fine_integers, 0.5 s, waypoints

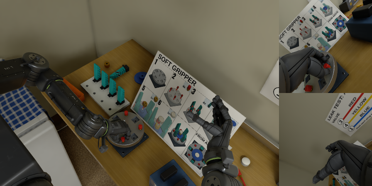R 513 -231 444, 17 97 17, 98 -15 -14, 81, tips 13 -10 103, 18 89 104, 3 90 105, -11 90 102, -24 88 86. L 423 1 86, 7 -3 -100, -97 22 -8, 7, tips 13 -28 103, 20 -47 105, 5 -48 104, -8 -36 47, -18 -35 42. Base. Camera 118 -403 998, 43 45 -78, 72 -69 0
51339,-23083,44359,-12441,-8936,-13115,8060,1253,-1035,10329,1775,8898,10428,330,8962,10528,-1055,8989,10218,-2365,8785,8576,42324,104,8612,-19340,24298,-1072,687,1340,-2795,10347,1968,-4711,10480,506,-4773,10436,-821,-3579,4662,-1846,-3531,4230,0,0,0

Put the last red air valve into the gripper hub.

51449,-23057,44331,-12449,-8922,-13103,8060,1252,-1034,10329,1776,8898,10428,330,8961,10529,-1056,8989,10218,-2365,8784,8576,42267,177,8015,-19355,24327,-981,0,1388,-3559,10141,1884,-4304,10340,525,-4441,10306,-827,-3593,4640,-1820,-3533,4229,-3,-6,-2
